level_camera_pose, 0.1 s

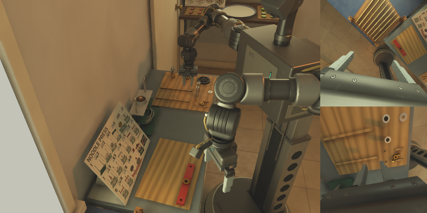R 138 1032 1548, 0 100 0, 98 0 -19, 36. L 143 697 570, 0 100 0, -31 0 95, 110. Base. Camera 1168, -2 61 79, 100 4 0
R534758637500600500598500481036 L536674393500600500469500595110 B500500500

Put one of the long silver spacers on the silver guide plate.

R544762644500600500598500481033
